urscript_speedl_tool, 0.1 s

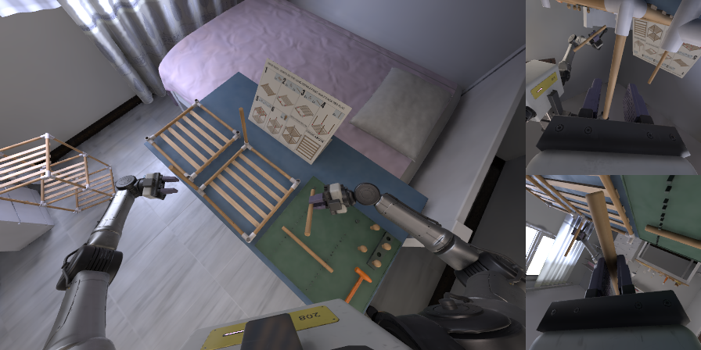R 188 642 140, -86 50 -6, 40 60 -69, 14. L -360 675 220, 100 0 6, -6 0 100, 36. Base. Camera 785, 0 93 36, 100 0 0

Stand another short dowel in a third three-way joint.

speedl(in_tool([0.023, -0.103, -0.047, 0.45, -0.74, 1.26]), a=5) # right
rq_move(254) # right
speedl(in_tool([0.000, 0.000, 0.000, 0.00, 0.00, 0.00]), a=5) # left
rq_move(156) # left
set_base([0.000, 0.000, 0.00])
